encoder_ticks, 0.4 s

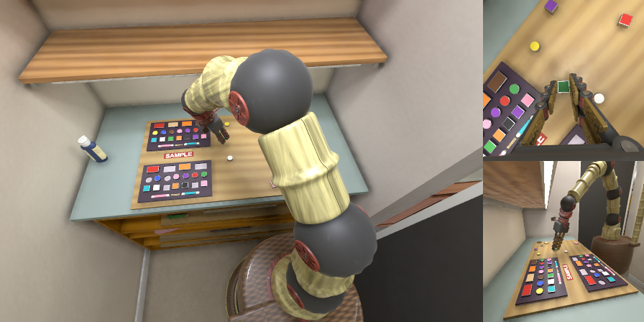R joints -17 13 28 91 -28 43 -84, 630 94 74, 21 -27 -94, -85 -52 -4, 24. Torso joints 152. Camera 45 174 780, 52 -15 -84, -28 -96 0
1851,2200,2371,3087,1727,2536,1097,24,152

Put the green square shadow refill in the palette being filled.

1746,2208,2368,3071,1787,2622,1298,17,152
